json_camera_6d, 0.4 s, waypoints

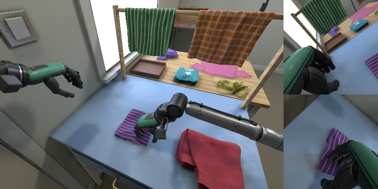R 23 179 519, 8 82 57, -90 -19 40, 44, tips 15 18 124, 21 77 126, 4 77 126, -12 76 121, -28 80 109. L -230 -17 433, 26 54 80, -44 80 -41, 24, tips 15 -27 124, 21 -66 125, 4 -67 125, -12 -67 121, -27 -69 109. Base. Head 6 32. Camera 1281, -2 -76 -65
{"right": {"position": [0.023, 0.179, 0.519], "rotation": [-0.431, 0.544, -0.720, -0.899, -0.186, 0.398], "gripper": 0.044, "thumb": [0.015, 0.018, 0.124], "index": [0.021, 0.077, 0.126], "middle": [0.004, 0.077, 0.126], "ring": [-0.012, 0.076, 0.121], "little": [-0.028, 0.080, 0.109]}, "left": {"position": [-0.230, -0.017, 0.433], "rotation": [0.861, 0.244, -0.445, -0.437, 0.803, -0.406], "gripper": 0.024, "thumb": [0.015, -0.027, 0.124], "index": [0.021, -0.066, 0.125], "middle": [0.004, -0.067, 0.125], "ring": [-0.012, -0.067, 0.121], "little": [-0.027, -0.069, 0.109]}, "base": [0.000, 0.000, 0.000], "head": [0.100, 0.551]}

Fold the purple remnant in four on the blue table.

{"right": {"position": [0.008, 0.163, 0.509], "rotation": [-0.432, 0.556, -0.710, -0.901, -0.232, 0.367], "gripper": 0.070, "thumb": [0.015, 0.004, 0.124], "index": [0.021, 0.089, 0.125], "middle": [0.004, 0.089, 0.125], "ring": [-0.012, 0.089, 0.122], "little": [-0.027, 0.091, 0.109]}, "left": {"position": [-0.231, -0.017, 0.433], "rotation": [0.861, 0.244, -0.445, -0.437, 0.803, -0.406], "gripper": 0.025, "thumb": [0.015, -0.027, 0.124], "index": [0.021, -0.067, 0.125], "middle": [0.004, -0.067, 0.125], "ring": [-0.012, -0.067, 0.121], "little": [-0.027, -0.068, 0.109]}, "base": [0.000, 0.000, 0.000], "head": [0.098, 0.551]}
